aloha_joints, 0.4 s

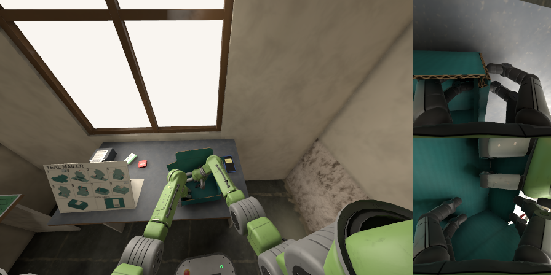R joints -11 3 45 30 60 -85 -65, 535 31 49, 5 58 -82, -4 82 57, 93, tips 18 -45 146, 18 64 144, -18 62 145, -18 -40 147. L joints -17 -11 50 45 28 -101 -40, 461 98 5, 1 6 -100, -3 100 6, 18, tips 18 14 127, 18 -20 127, -18 -21 128, -18 3 127. Torso joints 795. Base. Camera 108 -12 865, 70 -10 -70, -14 -99 0
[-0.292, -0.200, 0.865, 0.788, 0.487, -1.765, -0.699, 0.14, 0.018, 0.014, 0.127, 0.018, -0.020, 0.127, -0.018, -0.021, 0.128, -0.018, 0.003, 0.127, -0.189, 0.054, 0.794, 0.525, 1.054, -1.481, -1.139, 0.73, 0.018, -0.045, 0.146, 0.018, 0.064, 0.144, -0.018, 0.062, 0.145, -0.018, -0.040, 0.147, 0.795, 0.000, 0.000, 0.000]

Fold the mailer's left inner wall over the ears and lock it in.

[-0.298, -0.200, 0.868, 0.786, 0.489, -1.769, -0.694, 0.00, 0.018, 0.000, 0.123, 0.018, -0.004, 0.120, -0.018, -0.004, 0.120, -0.018, -0.018, 0.115, -0.225, 0.019, 0.854, 0.540, 0.994, -1.508, -1.042, 0.59, 0.018, -0.045, 0.147, 0.018, 0.046, 0.147, -0.018, 0.046, 0.147, -0.018, -0.039, 0.147, 0.794, 0.000, 0.000, 0.000]
